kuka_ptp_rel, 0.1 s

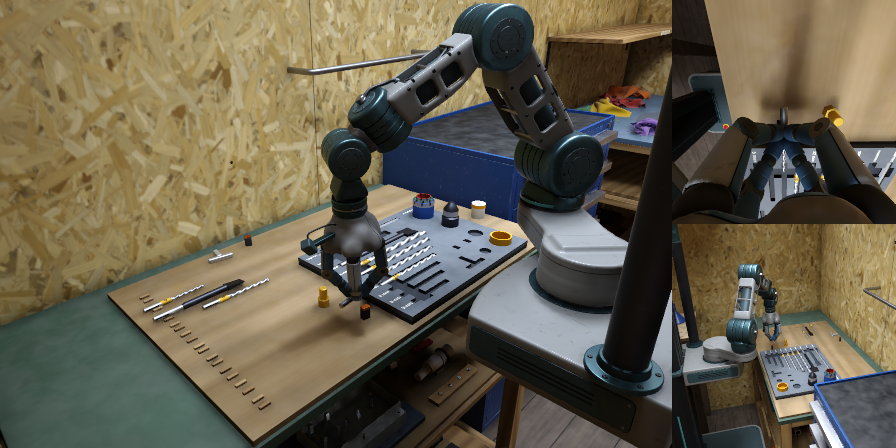R joints 45 -107 29 103 4 52 104, 369 208 80, 0 -8 -100, 70 -71 6, 5, tips 0 -12 156, 12 0 156, 0 12 156, -12 0 156. Torso joints 579. Base. Camera -178 757 567, 67 -62 -42, -69 -73 -3

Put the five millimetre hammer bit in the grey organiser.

PTP_REL {A1 2.36, A2 -1.79, A3 -2.59, A4 4.29, A5 0.34, A6 -1.01, A7 -0.79}
GRIP(0.0)
SET_index({index_x -1.0, index_y 0.0, index_z -1.0})
SET_middle({middle_x 0.0, middle_y -1.0, middle_z -0.6})
SET_ring({ring_x 1.1, ring_y 0.0, ring_z -1.0})
